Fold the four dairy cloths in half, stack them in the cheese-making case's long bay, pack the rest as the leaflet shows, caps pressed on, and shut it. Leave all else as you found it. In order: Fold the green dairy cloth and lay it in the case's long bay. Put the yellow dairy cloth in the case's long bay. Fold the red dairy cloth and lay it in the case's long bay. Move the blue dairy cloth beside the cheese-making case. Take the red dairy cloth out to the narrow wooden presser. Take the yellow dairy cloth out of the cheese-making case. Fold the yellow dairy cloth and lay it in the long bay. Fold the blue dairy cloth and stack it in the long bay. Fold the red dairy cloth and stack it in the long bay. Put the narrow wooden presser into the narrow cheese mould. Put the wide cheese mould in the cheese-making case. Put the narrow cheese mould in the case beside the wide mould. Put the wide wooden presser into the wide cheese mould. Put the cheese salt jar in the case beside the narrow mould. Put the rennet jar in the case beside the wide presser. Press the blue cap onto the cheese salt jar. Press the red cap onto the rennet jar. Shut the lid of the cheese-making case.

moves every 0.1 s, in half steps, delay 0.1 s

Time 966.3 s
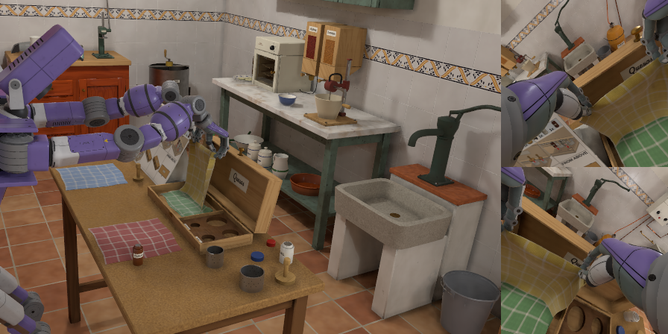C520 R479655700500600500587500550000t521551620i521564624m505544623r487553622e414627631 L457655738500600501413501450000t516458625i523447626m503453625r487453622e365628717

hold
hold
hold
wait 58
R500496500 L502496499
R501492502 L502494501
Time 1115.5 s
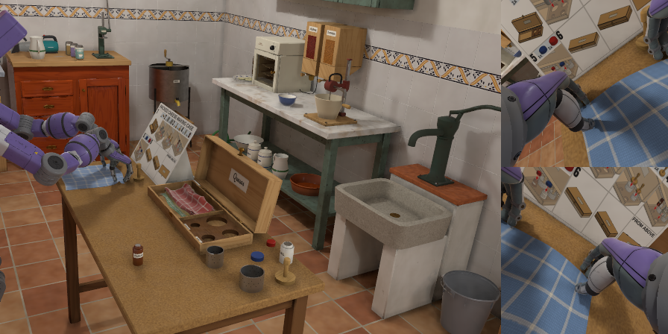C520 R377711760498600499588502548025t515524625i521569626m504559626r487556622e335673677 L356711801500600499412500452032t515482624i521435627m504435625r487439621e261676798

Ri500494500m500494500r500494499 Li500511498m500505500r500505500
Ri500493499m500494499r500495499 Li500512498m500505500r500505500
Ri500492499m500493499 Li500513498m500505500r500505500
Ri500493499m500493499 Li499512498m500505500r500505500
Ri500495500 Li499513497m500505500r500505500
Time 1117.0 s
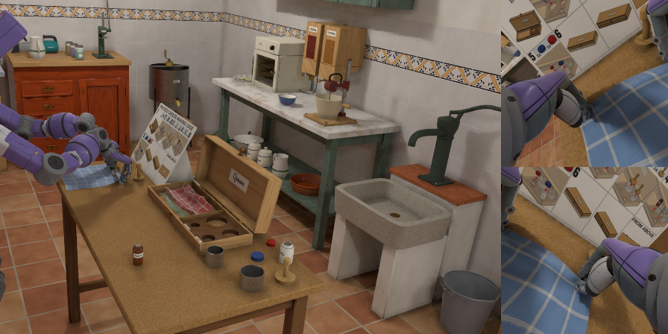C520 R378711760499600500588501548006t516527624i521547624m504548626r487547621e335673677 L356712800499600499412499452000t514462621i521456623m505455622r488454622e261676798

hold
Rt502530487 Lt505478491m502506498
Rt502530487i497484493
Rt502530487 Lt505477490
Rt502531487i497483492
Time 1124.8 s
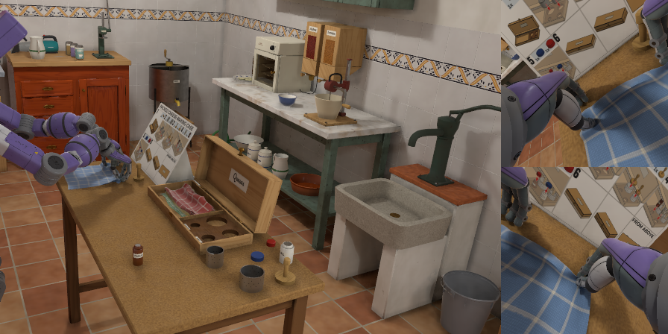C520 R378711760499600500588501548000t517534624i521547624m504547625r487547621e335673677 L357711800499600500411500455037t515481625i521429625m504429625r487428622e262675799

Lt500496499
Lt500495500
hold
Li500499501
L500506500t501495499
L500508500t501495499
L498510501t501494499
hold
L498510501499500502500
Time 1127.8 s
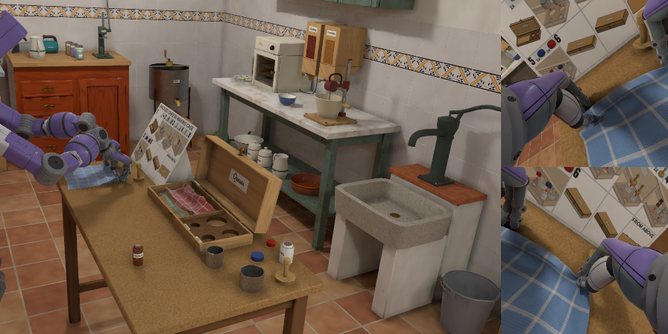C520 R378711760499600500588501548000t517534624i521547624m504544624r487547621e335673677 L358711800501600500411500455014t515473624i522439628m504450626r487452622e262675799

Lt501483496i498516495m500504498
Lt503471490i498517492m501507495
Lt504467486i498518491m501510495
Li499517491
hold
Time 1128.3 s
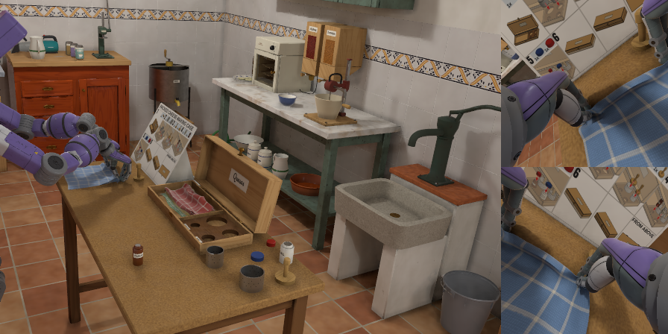C520 R378711760499600500588501548000t517534624i521547625m504544624r487547621e335673677 L357711799499600500411499455000t515465623i520452625m505454624r487453622e262675799

Lm499509495
Lt504471487i498518491
Li498519491
hold
Lt503471487
Lt503470487i497519490
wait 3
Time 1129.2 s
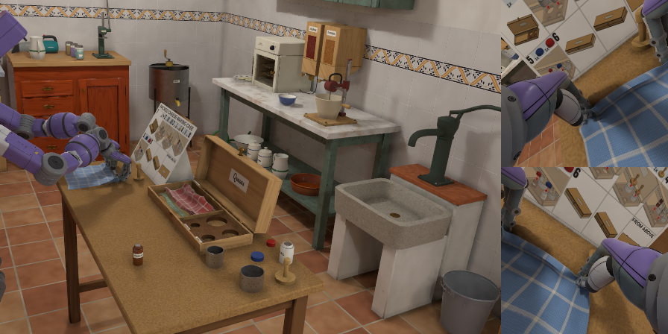C520 R378711760499600500588501548000t517534624i521547625m504544624r487547621e335673677 L357711800499600500411499455000t515464623i521451625m506454625r487453622e262675799

R500490500 L498494499500502500500
R499476498 L495476497500504500500
R497454497501496498500 L492450494501508498500
R491438492501494496500 L489432493503510497500
R487428491503494495500 L485424490503510495500
R487422491503492495500 L484422488503508495500
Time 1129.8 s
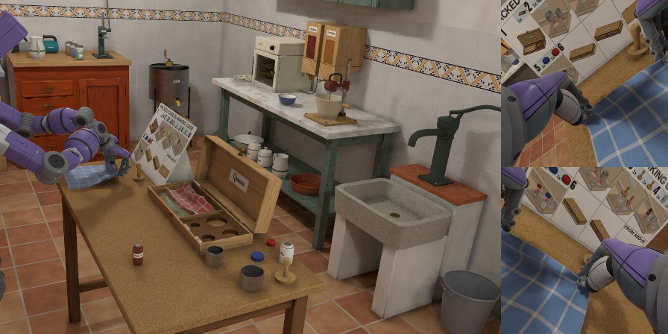C520 R377702759500600500587500550000t517535624i521547625m504544624r487547621e337670675 L356702798500600501409501460000t515464623i521451625m506453625r487453622e261673801

R488420489503490495500 L483422486503508495500
R488420489503492495500e519470488 L486420488503508495500
R491420490502494493500 L488420489503506495500
R491420492502496493500 L491418490505504494500e513466517
R491420492505496494500 L491420490505504494500
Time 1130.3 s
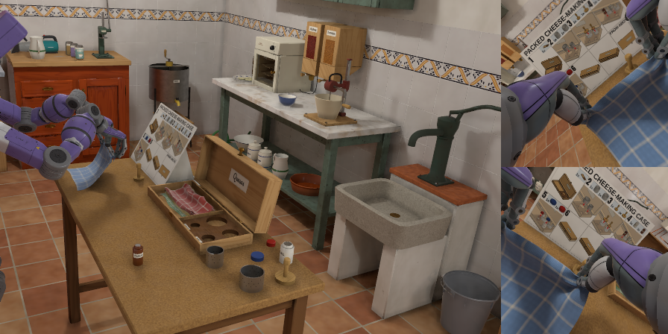C520 R374681757506600503583493555000t517535624i521547625m504544624r487547621e341664672 L352681795506600504406507466000t515464623i521451625m506453625r487453622e261668805

R493420492504496493500 L491420492505504494500
R493422492502496493500 L491420490505504494500
R493418492502496493500 L493418490505504494500
R493420492505496494500 L493420490505506494500
R493422492505496494500e514458504 L493422492505504494500
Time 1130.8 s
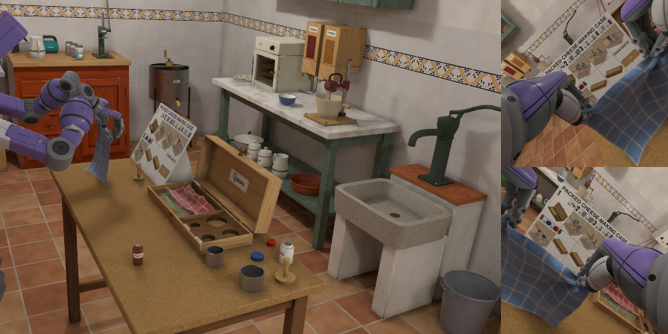C520 R372659755512599507580486558000t517535624i521547624m504544624r487547621e345656673 L350660793512599508406514470000t515464623i521451625m506453625r487453622e265659808

R494428493502496493500 L493428492503504495500
R494440495502498493500 L494440493503504495500
R497458497 L494458495
R497472497502498499500 L497472497501502498500
R499486498 L499486498
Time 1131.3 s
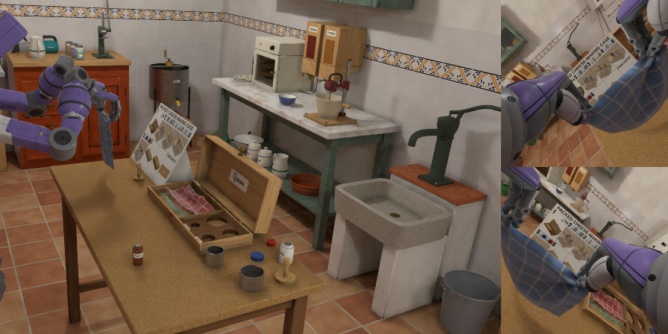C520 R371642753517598510578480559000t517535624i521547624m504544624r487547621e348647675 L348642791517598510405519474000t516463623i521451625m506453625r487453622e270650809

hold
hold
R500500500499500498500
hold
hold
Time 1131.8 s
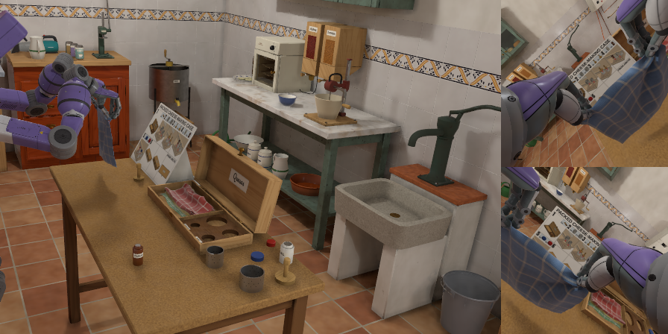C520 R371640753518598511577480560000t517535624i521547624m504544624r487547621e348646675 L348641791518598510405520474000t516463623i521451625m506453625r487453622e270650809

hold
hold
hold
hold
hold
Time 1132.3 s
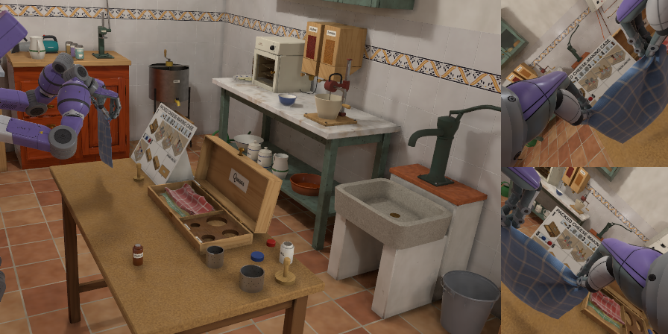C520 R371640753518598510577479560000t517535624i521547624m504544624r487547621e348646675 L348641791518598510405520474000t516463623i521451625m506453625r487453622e270650809

hold
hold
hold
hold
hold
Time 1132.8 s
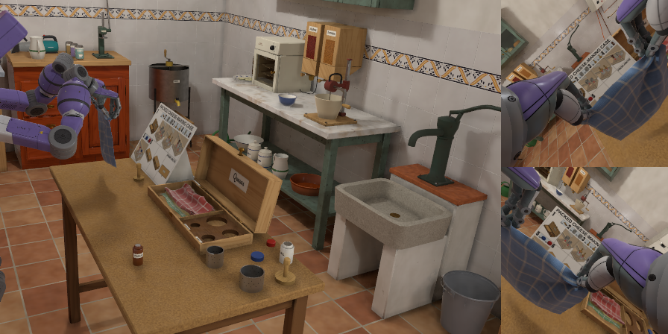C520 R371640753518598510577479560000t517535624i521547624m504544624r487547621e348646675 L348641791518598510405520474000t516463623i521451625m506453625r487453622e270650809

hold
hold
hold
hold
hold
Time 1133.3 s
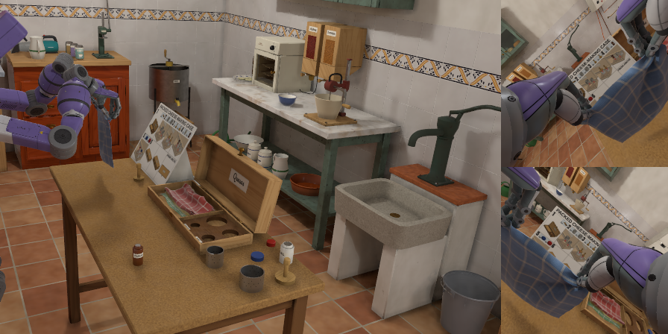C520 R371640753518598510577479560000t517535624i521547624m504544624r487547621e348646675 L348641791518598510405520474000t516463623i521451625m506453625r487453622e270650809

hold
hold
hold
hold
hold
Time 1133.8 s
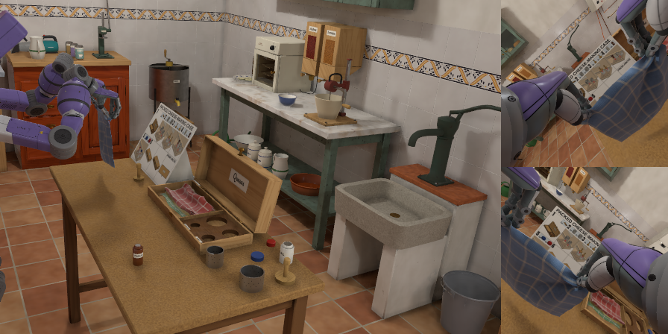C520 R371640753518598510577479560000t517535624i521547624m504544624r487547621e348646675 L348641791518598510405520474000t516463623i521451625m506453625r487453622e270650809

hold
hold
hold
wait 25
B500499500
B501496500
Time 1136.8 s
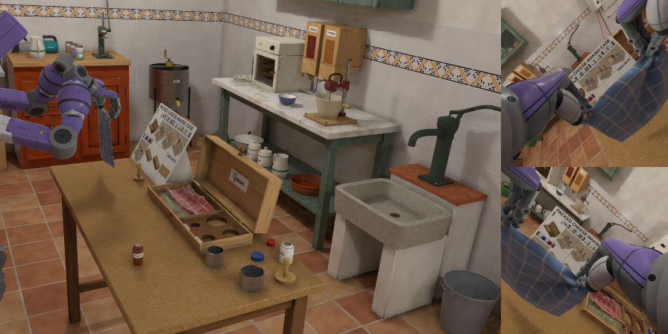C520 R371640753518598510577479560000t517535624i521547624m504544624r487547621e348646675 L348641791518598510405520474000t516463623i521451625m506453625r487453622e270650809

B502492500
B503489500
B504485500
B505482500
B506479500
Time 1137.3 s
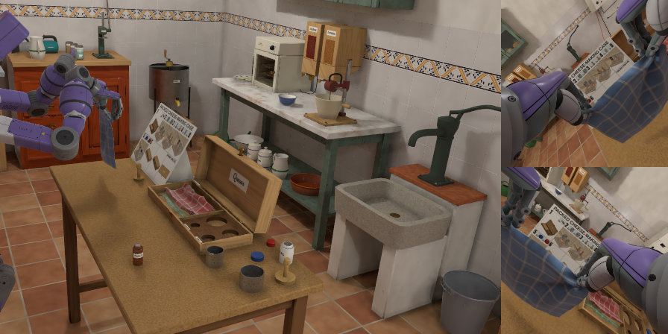C520 R374640750518598510577479560000t517535624i521547624m504544624r487547621e351646672 L351641787518598510405520474000t516463623i521451625m506453625r487453622e274650806

B506477500
B507474500
B508471500
B509469500
B509467499
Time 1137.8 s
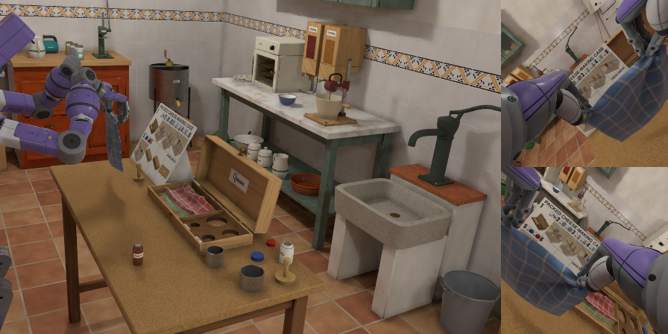C520 R383640740518598510577479560000t517535624i521547624m504544624r487547621e361646662 L361641778518598510405520474000t516463623i521451625m506453625r487453622e283650796

B509465499
B509464500
B510463500
B511461500
B511461500
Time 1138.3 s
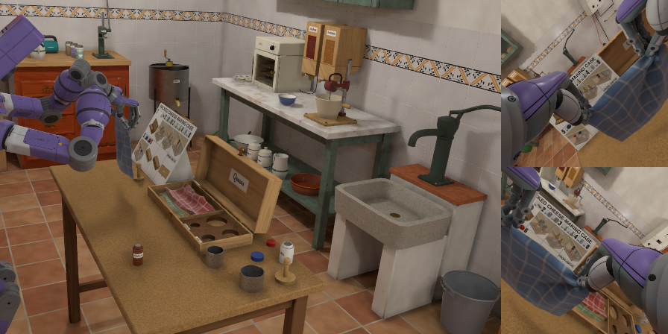C520 R397640726518598510577479560000t517535624i521547624m504544624r487547621e375646648 L374641764518598510405520475000t516463623i521451625m506453625r487453622e297650782

B511460500
B511459500
B510460500
B510460500
B510461499
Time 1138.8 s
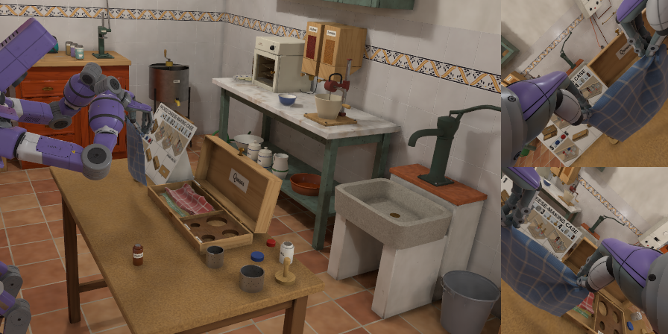C520 R413640711518598510577479560000t517535624i521547624m504544624r487547621e390646633 L390641748518598510405520475000t516463623i521451625m506453625r487453622e313650767

B511462499
B510464500
B510464500
B509466500
B509468500
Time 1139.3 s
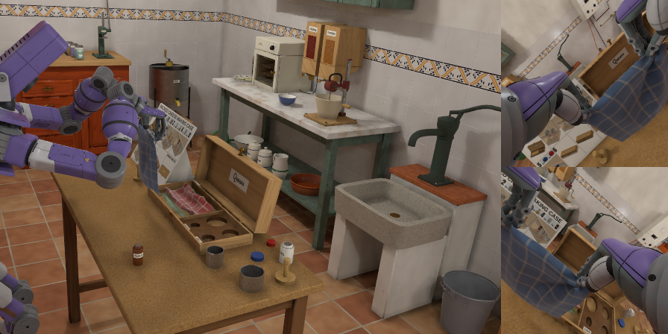C520 R427641696518598510577479560000t517535624i521547624m504544624r487547621e405646618 L405641734518598510405520475000t516463623i521451625m506453625r487453622e327650752

B508471500
B507474500
B506476500
L498498501 B506478500
B505482500
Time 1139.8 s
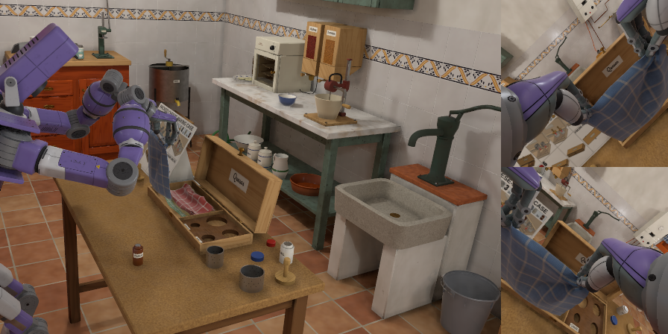C520 R439640685518598510577479560000t517535624i521547624m504544624r487547621e416646607 L416641722518598510405520475000t516463623i521451625m506453625r487453622e338650741

B504485500
B503488500
B502491500
B502494500
hold
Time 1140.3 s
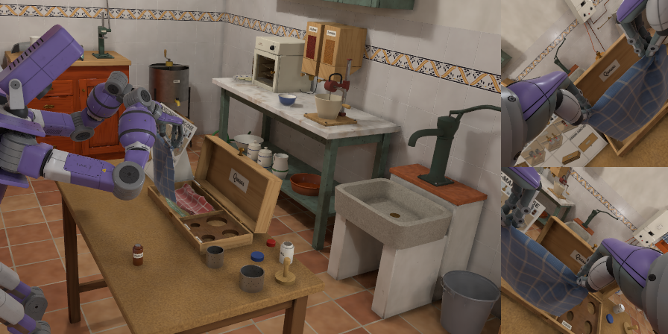C520 R444640679518598510577479560000t517535624i521547624m504544624r487547621e421646601 L422640717518598510405520475000t516463623i521451625m506453625r487453622e344649735

hold
hold
hold
hold
hold
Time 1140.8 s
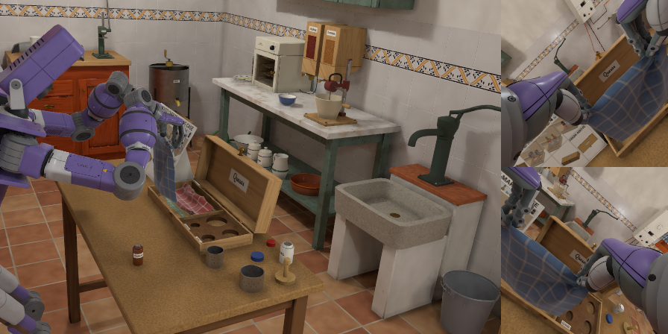C520 R444640679518598510577479560000t517535624i521547624m504544624r487547621e422646601 L422640716518598510405520475000t516463623i521451625m506453625r487453622e345649735

hold
hold
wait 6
R511500507 L511500507
R523500514 L523500514
R536500523 L536500523
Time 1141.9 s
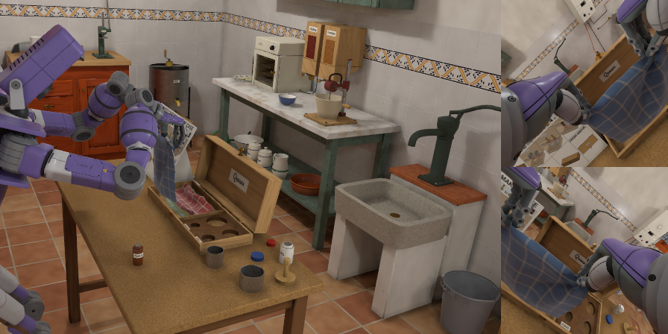C520 R446640679518598510577479560000t517535624i521547624m504544624r487547621e422646601 L424640717518598510405520475000t516463623i521451625m506453625r487453622e345649735

R546500528501500498500 L546500528501500498500
R553500532 L554502534
R554502534501500498500 L556502533501500498500
R555502536503500497500 L556500535503500495500
R558502535 L556502535
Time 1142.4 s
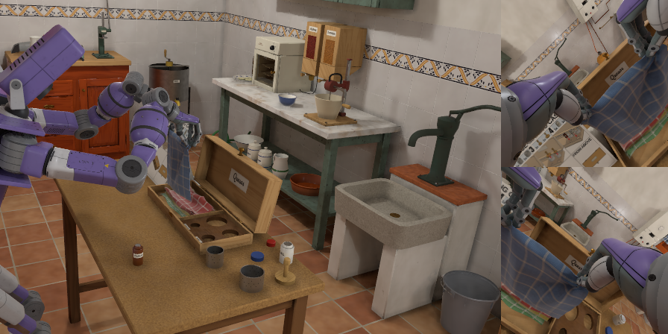C520 R459641687519598511577479560000t517535624i521547624m504544624r487547621e422643606 L437641725518598511405521475000t516463623i521451625m506453625r487453622e349646732

R558502533503500497500 L556504535503500495500
R556504533503500495500 L556506533
R551506531503500495500 L551506531503500495500
R543504527 L543504527
R532502518503500497500 L531502520
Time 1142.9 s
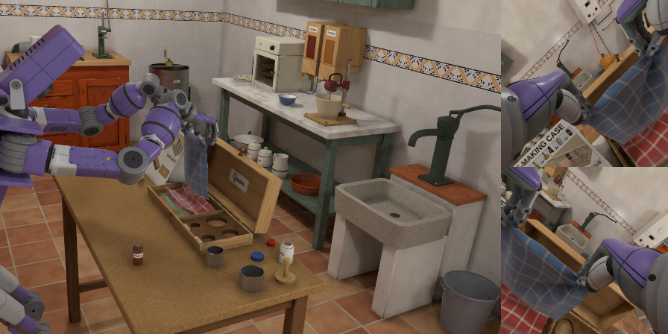C520 R473642696521597512577476559000t517535624i521547624m504544624r487547621e421639614 L451642734521597513406524475000t516463623i521451625m506453625r487453622e355642728

R520502513 L520500513501500498500
R510500505501500498500 L510502505
L504500501
R500500500
hold
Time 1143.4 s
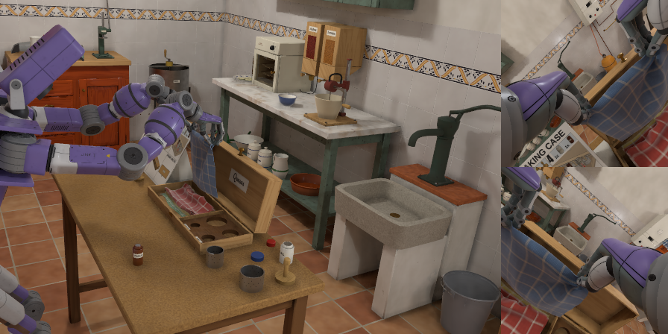C520 R477642698522597513576474559000t517535624i521547624m504544624r487547621e420637617 L455642736522597513406525475000t516463623i521451625m506453625r487453622e357639726

hold
hold
hold
hold
hold
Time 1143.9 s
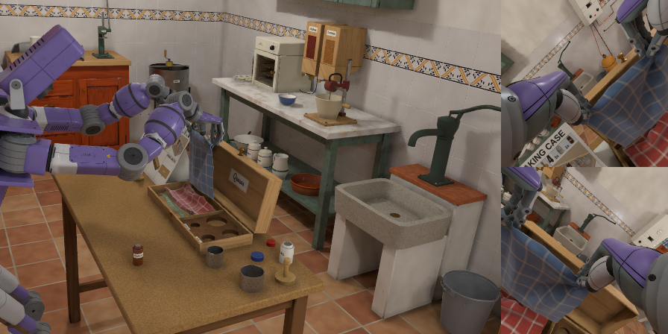C520 R477642698522597513576474559000t517535624i521547624m504544624r487547621e420637617 L455642736522597513406525475000t516463623i521451625m506453625r487453622e357639726

hold
hold
hold
hold
hold
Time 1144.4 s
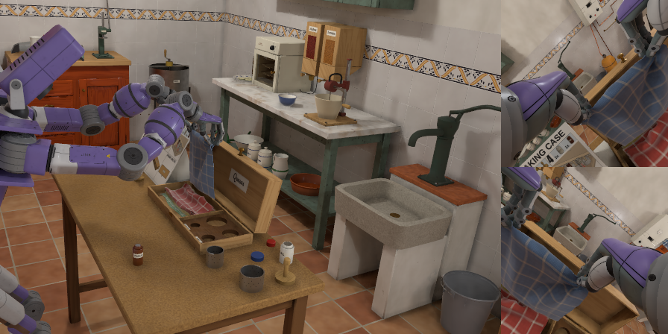C520 R477642698522597513576474559000t517535624i521547624m504544624r487547621e420637617 L455642736522597513406525475000t516463623i521451625m506453625r487453622e357640726

hold
hold
hold
hold
hold
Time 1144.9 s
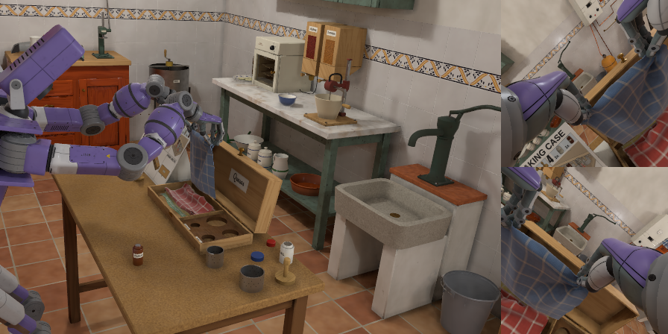C520 R477642698522597513576474559000t517535624i521547624m504544624r487547621e420637617 L455642736522597513406525475000t516463623i521451625m506453625r487453622e357640726

hold
hold
hold
hold
hold
hold
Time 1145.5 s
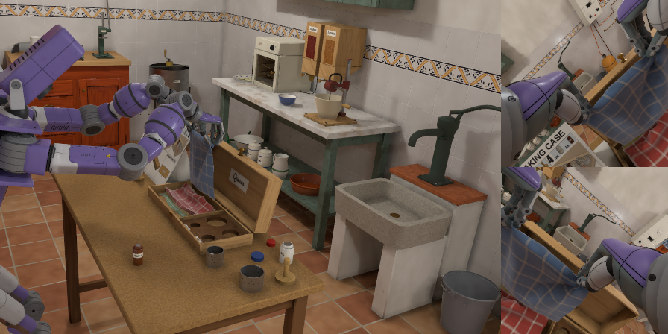C520 R477642698522597513576474559000t517535624i521547624m504544624r487547621e420637617 L455642736522597513406525475000t516463623i521451625m506453625r487453622e357640726

hold
hold
hold
hold
hold
hold
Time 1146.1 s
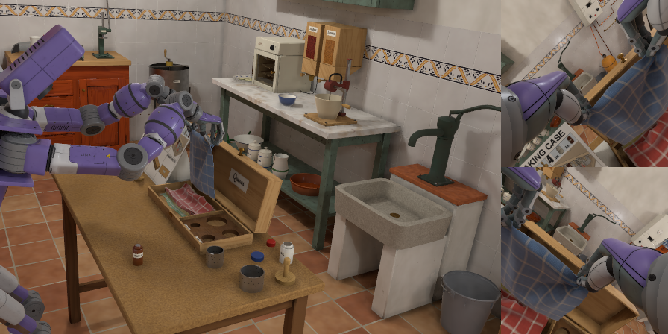C520 R477642698522597513576474559000t517535624i521547624m504544624r487547621e420637617 L455642736522597513406525475000t516463623i521451625m506453625r487453622e357640726

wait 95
R500502500 L499500502
R501506502
R499512504 L499500504
R499514504
R499512502 L499500504
R501506502
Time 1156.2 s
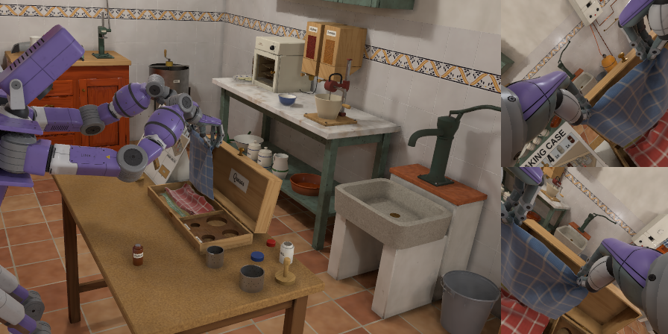C520 R477644699522597513576474559000t517535624i521547624m504544624r487547621e420638618 L455642737522597513406525475000t516463623i521451625m506453625r487453622e357639726

hold
R500502500
hold
hold
hold
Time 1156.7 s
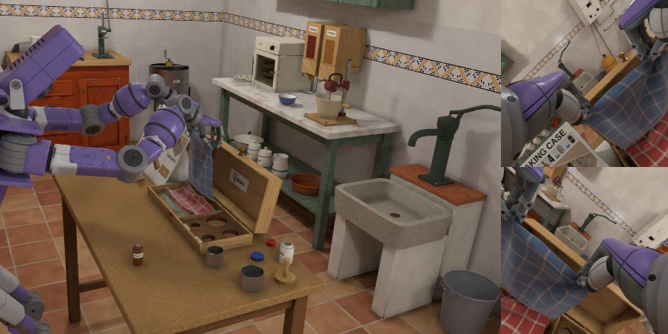C520 R477645699522597513576474559000t517535624i521547624m504544624r487547621e419639618 L455642737522597513406525475000t516463623i521451625m506453625r487453622e357639727

hold
hold
R499508498 L498508499
R497518497 L495518497
R489528493 L490528495
R480528489499500502500e503520480 L483530491499500502500
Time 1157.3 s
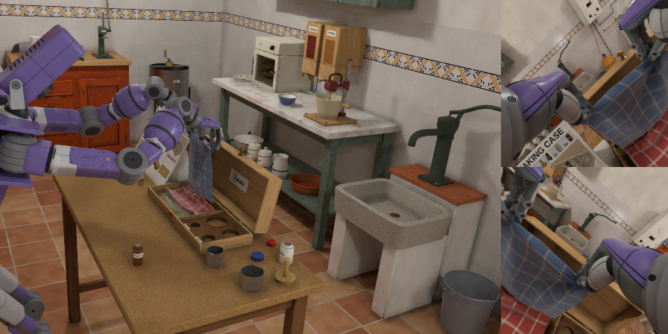C520 R476648699522597513576474559000t517535624i521547624m504544624r487547621e419641617 L454645737522597513406525475000t516463623i521451625m506453625r487453622e356641727

R470526484495500506500e503516476 L470526484495500506500
R464520477494500508500 L462520478496500507500
R462522476495500510500 L460520477497500509500
R462522476497500509500 L462520476495500510500
R467526479496500507500 L467526479494500508500e481516512
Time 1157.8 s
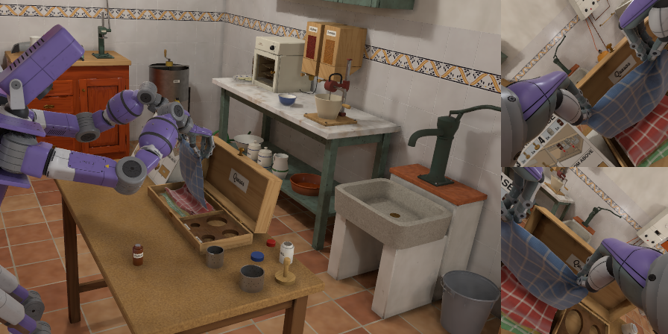C520 R467654694517598510578481560000t517535624i521547624m504544624r487547621e420646611 L445651731517598511405519474000t516463623i521451625m506453625r487453622e352648729

R469532480496500507500 L467532481496500507500
R470536482495500506500 L470536482496500507500
R470536482495500506500 L472536483495500506500
R472538481495500506500 L472538483495500506500
R472538483496500507500 L470538482496500507500
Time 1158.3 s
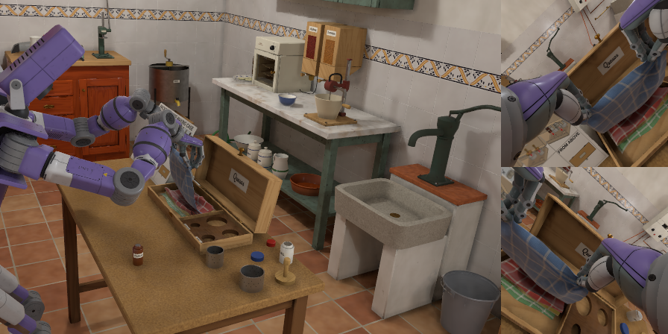C520 R459663688512599507579487560000t517535624i521547624m504544624r487547621e419653606 L437660726512599507404513474000t516463623i521451625m506453625r487453622e346654732

R472538483496500507500 L470538482
R472538481495500506500 L472538481497500505500
R470538482497500505500 L470540484496500507500
R472536483497500505500 L472536483496500507500
R475534485497500505500 L475534485497500505500
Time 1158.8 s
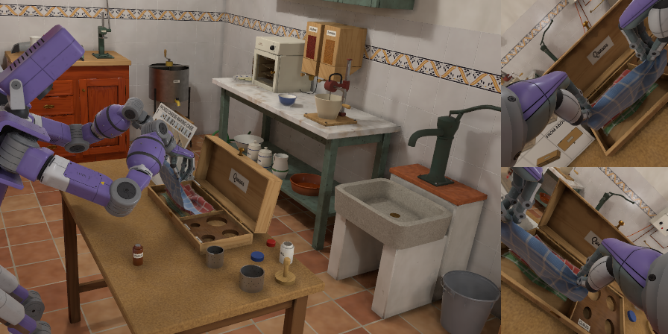C520 R451673684507600504579492561000t517535624i521547625m504544624r487547621e417659601 L429670722506600504404507473000t516463623i521451625m506453625r487453622e341661732

R477530486497500505500 L477528486497500505500
R483522491497500505500 L483522491
R490514495 L490514495499500502500
R497508497 L495508497
R499502498
